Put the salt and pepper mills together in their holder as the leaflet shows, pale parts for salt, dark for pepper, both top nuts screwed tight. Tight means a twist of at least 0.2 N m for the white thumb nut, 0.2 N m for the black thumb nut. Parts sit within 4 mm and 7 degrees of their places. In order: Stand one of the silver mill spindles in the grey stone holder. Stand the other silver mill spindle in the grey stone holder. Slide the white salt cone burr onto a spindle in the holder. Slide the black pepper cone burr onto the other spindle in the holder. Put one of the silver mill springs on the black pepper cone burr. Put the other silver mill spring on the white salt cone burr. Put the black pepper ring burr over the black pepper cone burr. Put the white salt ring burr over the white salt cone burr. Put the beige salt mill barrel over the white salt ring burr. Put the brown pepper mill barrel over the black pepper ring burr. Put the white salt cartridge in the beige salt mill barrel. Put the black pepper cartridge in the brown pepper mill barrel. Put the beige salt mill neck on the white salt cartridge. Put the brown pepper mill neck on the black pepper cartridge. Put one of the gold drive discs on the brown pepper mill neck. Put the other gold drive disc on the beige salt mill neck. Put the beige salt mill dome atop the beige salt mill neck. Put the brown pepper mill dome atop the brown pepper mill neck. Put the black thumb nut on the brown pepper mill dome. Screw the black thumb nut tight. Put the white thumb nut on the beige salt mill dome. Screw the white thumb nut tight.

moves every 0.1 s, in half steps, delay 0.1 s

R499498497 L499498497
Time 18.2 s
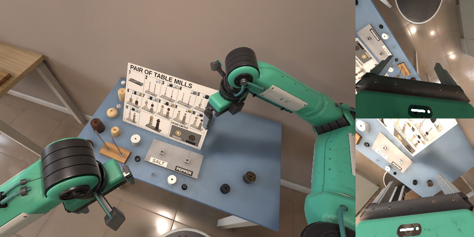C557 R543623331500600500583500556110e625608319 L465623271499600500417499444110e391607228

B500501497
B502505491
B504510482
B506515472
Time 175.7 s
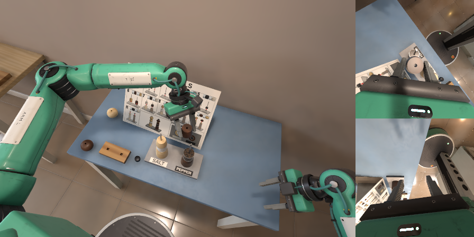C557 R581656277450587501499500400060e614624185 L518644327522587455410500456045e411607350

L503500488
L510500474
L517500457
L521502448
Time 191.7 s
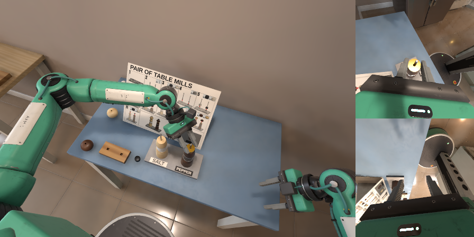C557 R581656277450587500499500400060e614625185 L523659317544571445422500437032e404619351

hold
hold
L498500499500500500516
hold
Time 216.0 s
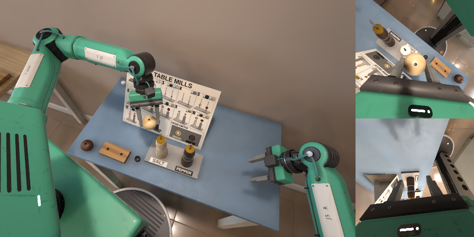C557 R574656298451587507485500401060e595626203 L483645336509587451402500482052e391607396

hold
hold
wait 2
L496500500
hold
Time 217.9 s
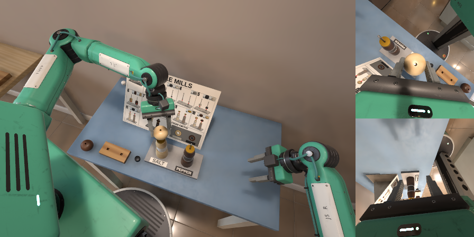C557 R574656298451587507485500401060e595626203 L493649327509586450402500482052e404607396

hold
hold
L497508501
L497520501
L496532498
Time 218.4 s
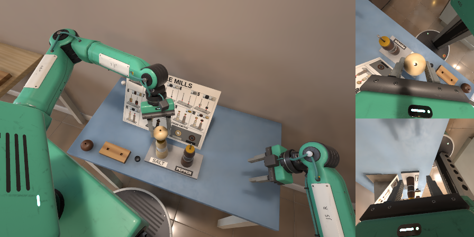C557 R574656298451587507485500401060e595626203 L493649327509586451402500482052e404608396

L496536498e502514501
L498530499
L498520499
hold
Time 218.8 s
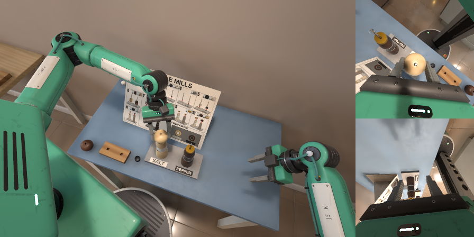C557 R574656298451587507485500401060e595625203 L493656327509586450402500482052e404611396

hold
L496500498
hold
L496500498500500500516
hold
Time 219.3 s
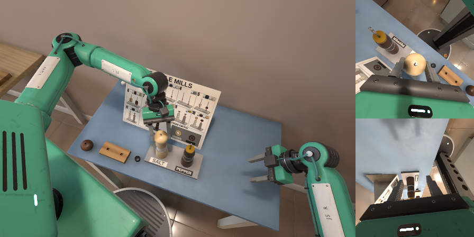C557 R574656298451587507485500401060e595625203 L493658327509587451402500482052e404611396

L498500499
hold
L497498503
L494494513
L491490529
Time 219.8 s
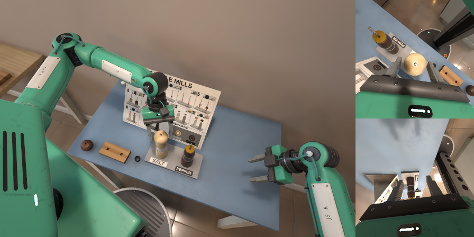C557 R574656298451587507485500401060e595625203 L493658327509587451402500482068e404612396

L486484551
L480484564500502500509
L460494550498506499500
L441510524496514498500
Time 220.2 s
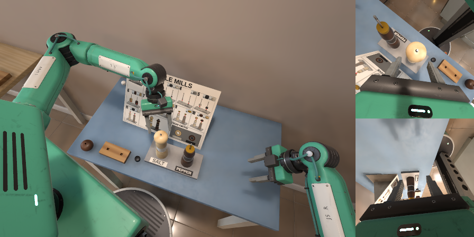C557 R574656298451587507485500401060e595625203 L491655337509586450402500482077e398612397

L418524503496520500500
L402532494494526499500e429524497
L395536490494528499500e420524493
L392536491493528501500e422524489
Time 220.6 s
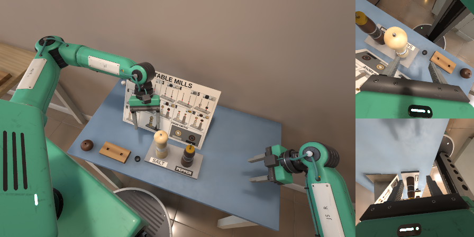C557 R574656298451587507485500401060e595625203 L476659339503585447400500496077e384616396

L392536491492528503500e428526485
L392538491492530503500e424522484
L394538492493530501500e426518480
L394538492493528501500
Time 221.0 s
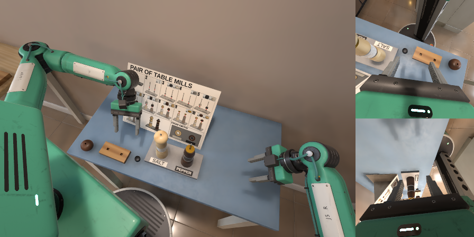C557 R574656298451587507485500401060e595626203 L451668338489581442402500518077e364622392

L392536491492528503500
L392536491492528503500
L394536492494530504500
L394536492494530504500
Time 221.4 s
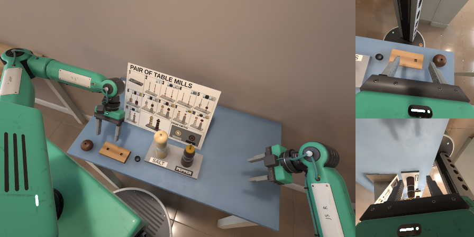C557 R574656298451587507485500401060e595626203 L432675336478578441406501535077e352624387

L398534494493528506500e442500468
L404532494493524506500
L427524496497520503500
L452516499499514502500
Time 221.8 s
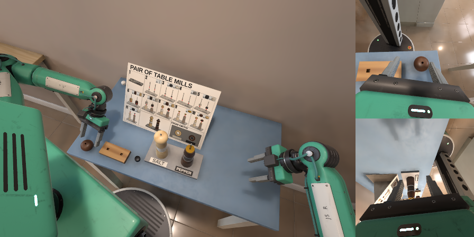C557 R574656298451587507485500401060e595626203 L411683335465574443415500553077e339625379

L478508499
L492502499
hold
hold
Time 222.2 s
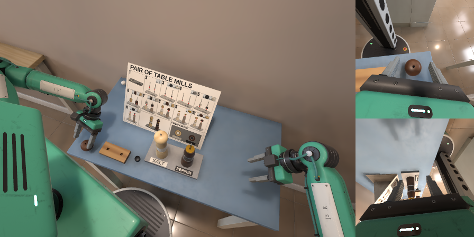C557 R574656298451587507485500401060e595626203 L405685335461573444418500558077e335625377

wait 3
L501498498
hold
hold
L498500499
L498502499
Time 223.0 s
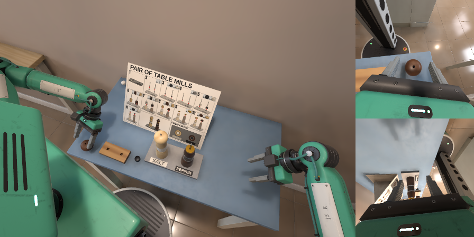C557 R574656298451587507485500401060e595626203 L405685335461573445418500558077e335625377

L498512499
L496526498
L496542498
L496550498
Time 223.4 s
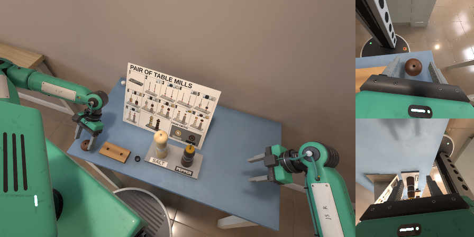C557 R574656298451587507485500401060e595626203 L405689335461573444418500558077e336626377

L498544499
L498530499
L498514499500500500500
L498504499
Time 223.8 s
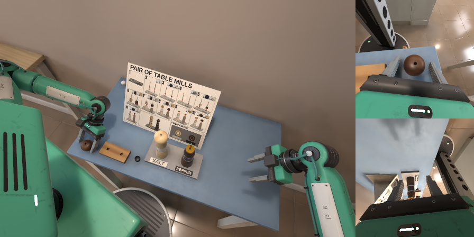C557 R574656298451587507485500401060e595626203 L404697335461573444418500558077e337629378

hold
L498500499500500500462
hold
hold
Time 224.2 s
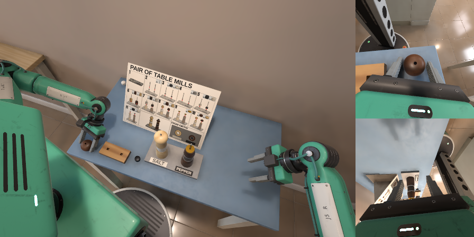C557 R574656298451587507485500401060e595626203 L404697335460573444418500558054e337630378

hold
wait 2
L501484498
L503466497
L521446487501490498500
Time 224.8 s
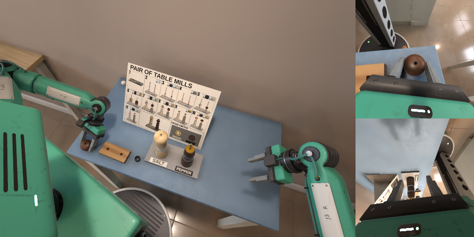C557 R574656298451587507485500401060e595626203 L404696335460573444418500558054e337629378

L542436475500480500500e516480514
L565434463500472500500
L579440456500466500500
L585442452498462499500
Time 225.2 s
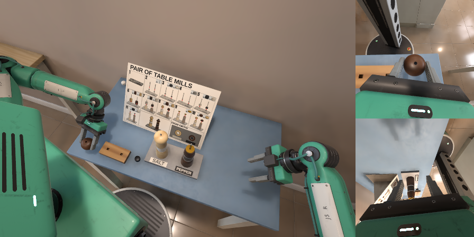C557 R574656298451587507485500401060e595626203 L412684330467573441412500548054e340626380

L587442451498462499500
L587442451498462499500
L587442453498462499500e557484530
L588442456498460499500
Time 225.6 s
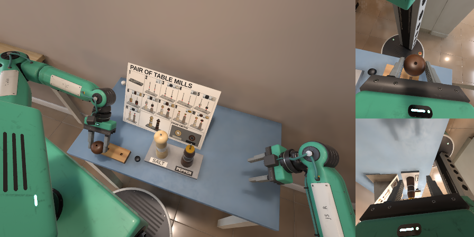C557 R574656298451587507485500401060e595626203 L431672321484574434403499523054e351625386

L589442458498460499500
L589444463498462499500
L589448467499462497500e572474521
L591452473499462497500e568468519
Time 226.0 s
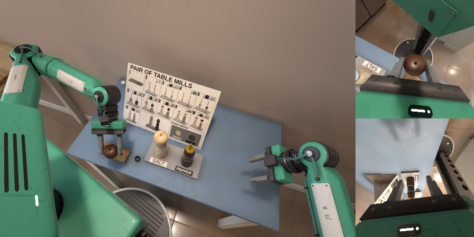C557 R574656298451587507485500401060e595626203 L451659312504573432400499493054e368620393

L590456479499460497500
L592458486498460499500
L593464493498462499500
L596466501501462498500
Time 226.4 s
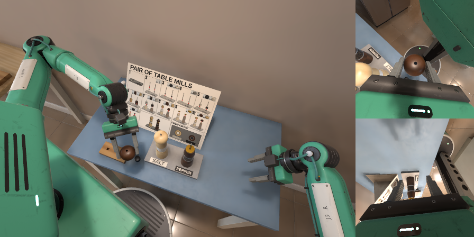C557 R574656298451587507485500401060e595626203 L468652308521573435405499469054e378614395

L597470508501462498500e565456501
L597476517501460498500e557456499
L598480526499460497500e552462497
L596486534499462497500e551468494
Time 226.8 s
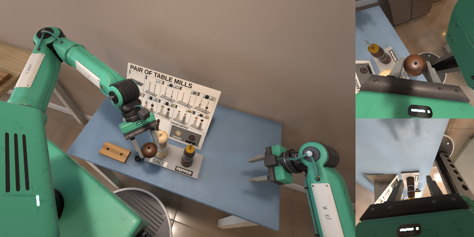C557 R574656298451587507485500401060e595626203 L488646309537574443417499445054e392606396

L590492538501466498500
L570496534501474498500
L546498525501482498500
L520498513500490500500
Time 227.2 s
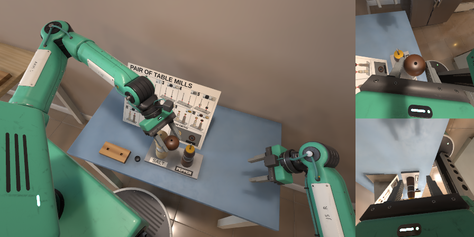C557 R574656298451587507485500401060e595626203 L507644316550573454433500426054e403600395

L504498506
hold
hold
hold
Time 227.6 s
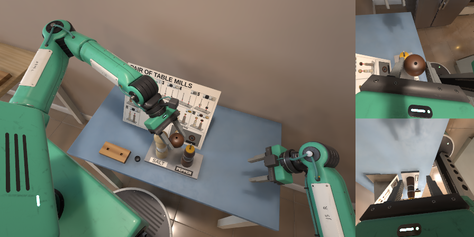C557 R574656298451587507485500401060e595626203 L509644318551573455435500424054e403599395

hold
hold
L496498498
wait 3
L512500499
L529500500501500498500
L551500499
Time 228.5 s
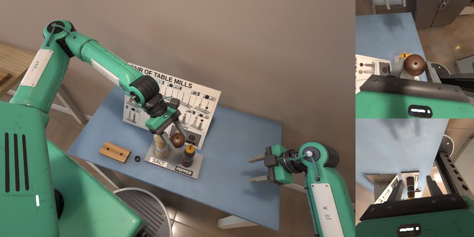C557 R574656298451587507485500401060e595626203 L511644318551573455435500424054e404599395

L565502496
L552508497
L527512499
L506514501
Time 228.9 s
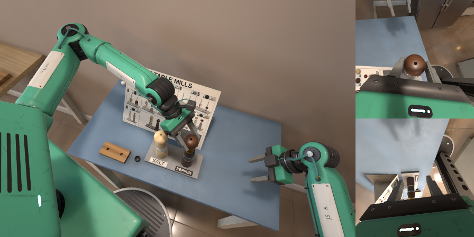C557 R575656298451587507485500401060e595626203 L523646317552573456435500424054e415601393

L498514499
hold
L496502498
hold
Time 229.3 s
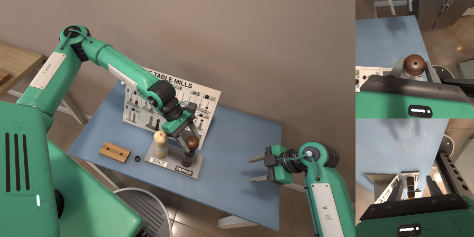C557 R574656298451587507485500401060e595626203 L523648317552573456435500424054e416602393

hold
L496508500e503500499
L498520499
L498530499
L498536499
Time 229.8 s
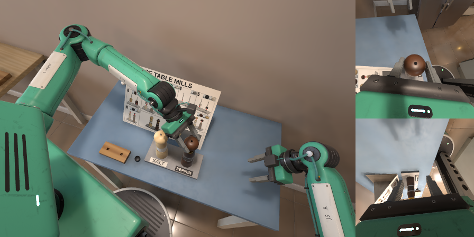C557 R574656298451587507485500401060e595626203 L523651317552573456435500424054e416603393

L496530500
L496520498
hold
hold
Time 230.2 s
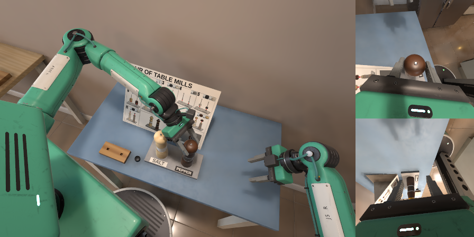C557 R574656298451587507485500401060e595626203 L523657317552573456435500424054e417606394

L497498501
hold
L497498501500500500516
hold
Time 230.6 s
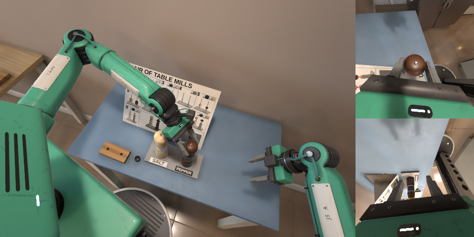C557 R574656298451587507485500401060e595626203 L523657317552573456435500424054e417606394

L496498500
L486496507
L472490518
L451480535
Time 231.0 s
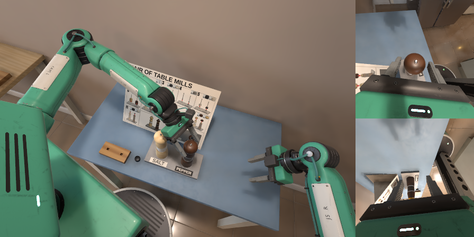C557 R574656298451587507485500401060e595626203 L521657319552573456435500424070e416606394

L434470545501500503478
L424454538504500506500e419472505
L420440521508500508500
L415436508512500512500
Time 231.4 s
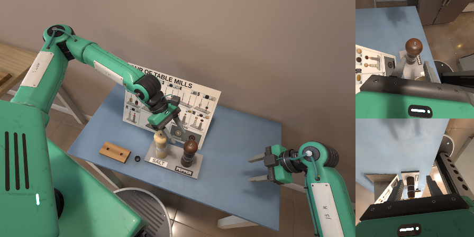C557 R574656298451587507485500401060e595626203 L508649327550575457435500424048e400604396

L410448506514500517500
L405484506517502521500
L407518507517502521500
L427536507514500517500e468488494
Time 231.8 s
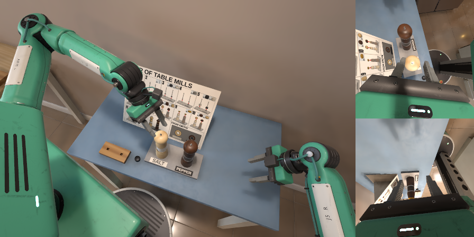C557 R574656297451587507485500401060e595626203 L488643328539586467435500424048e385594394

L450536504511500514500
L462538503510500513500
L463546499510500513500
L456566496514498517500
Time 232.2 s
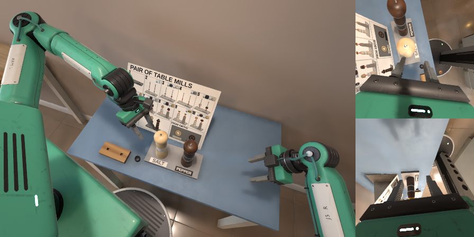C557 R574656298451587507485500401060e595626203 L480650329532591473435500424048e382593393

L448586490520496524500e540498503
L453596483521494527500e566496503
L460598478521492527500e589500502
L467596472521490527500
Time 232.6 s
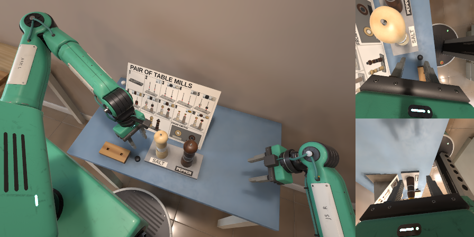C557 R574656298451587507485500401060e595626203 L470669327517597486438499422048e389593394

L474590471520490524500
L483566475515492520500
L488542484510494513500
L492520492
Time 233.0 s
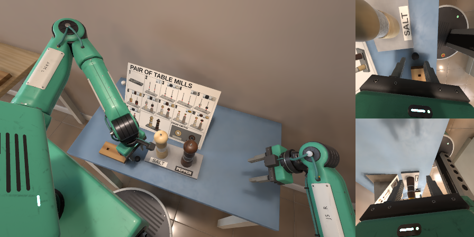C557 R574656298451587507485500401060e595626203 L466685322501600499443500418048e412597393

L495506498502500501500
hold
L498498499
hold
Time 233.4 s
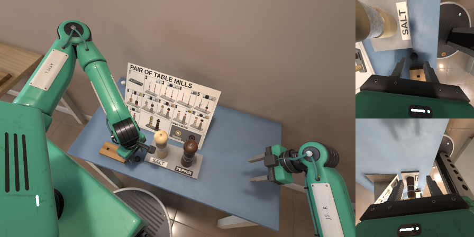C557 R574656298451587507485500401060e595626203 L465687322500600500443500418048e415598393

hold
L497510501
L496524500
L495540502
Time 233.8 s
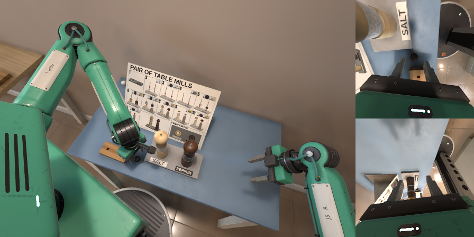C557 R574656297451587507485500401060e595626203 L465689322500600500443500418048e416599393

L497550503e509530504
L497544501e510528502
L496530498500500500500
L496514498
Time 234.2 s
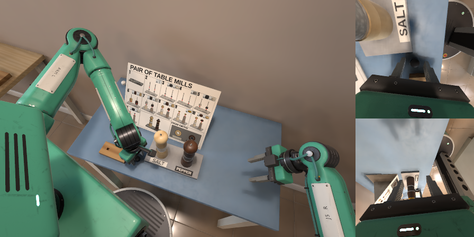C557 R574656298451587507485500401060e595626203 L465698322500600500443500418048e418605393

hold
hold
L498498499500500500462
hold
hold
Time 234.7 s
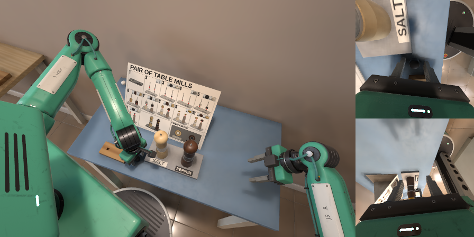C557 R574656298451587507485500401060e595626203 L465699322500600500443500418040e418607393

hold
hold
hold
L498482499
L500464496500498500500
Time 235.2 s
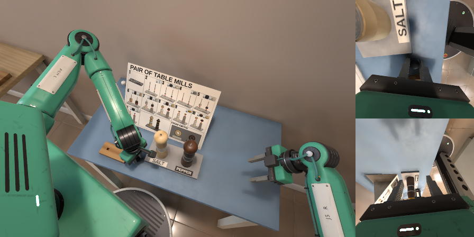C557 R574656298451587507485500401060e595626203 L465699322500600500443500418025e418607393

L510452478498488499500
L522452455497478497500
L533458436498470495500e567486477
L538466425498464495500e584492469
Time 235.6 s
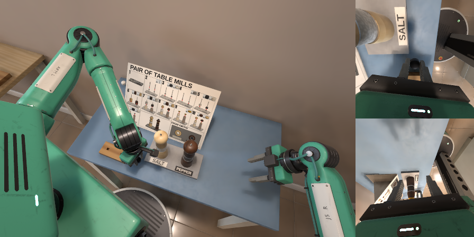C557 R574656298451587507485500401060e595626203 L468689316502600499453500412025e421602392

L541470422498460495500e588496465
L541470422496460494500e587498458
L541466427498460495500
L542462431498460495500
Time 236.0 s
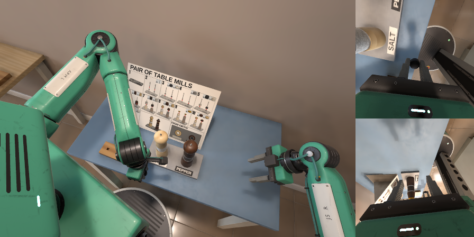C557 R574656298451587507485500401060e595626203 L478683300506600499479500402025e440601385

L542456440500460496500
L544450452500460496500
L543440467499462497500
L540434483499466502500
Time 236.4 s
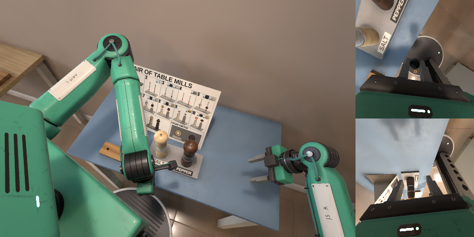C557 R574656297451587507485500401060e595625203 L487674288509600501508500400025e454597375

L530444496499476502500
L520458504499482502500
L520458518499482502500
L529448533498478504500
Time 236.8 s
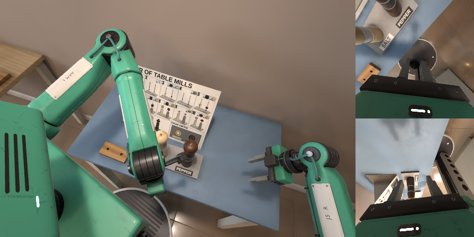C557 R574656298451587507485500401060e595626203 L494663288507600502525500403025e455591372

L539446550498470504500
L548446565498464505500
L551454573498460505500
L551462577498460505500
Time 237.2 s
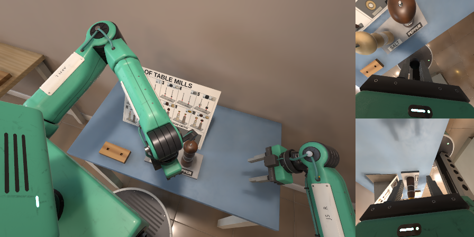C557 R574656298451587507485500401060e595625203 L503652299503600501547499412025e449587375

L550470579498462504500
L549476577498464504500
L537484560499472502500
L523490541500482500500
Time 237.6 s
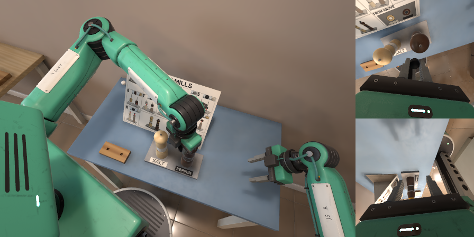C557 R574656298451587507485500401060e595625203 L513646315500600500569500427025e444586378

L509496519500492500500
hold
hold
L498498499
L500498500
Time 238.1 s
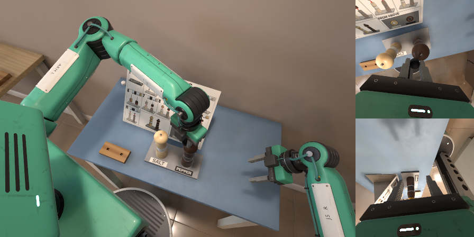C557 R574656298451587507485500401060e595625203 L516646319500600499573500431025e443586379

L511498500
L523500502
L525506502
L519514502
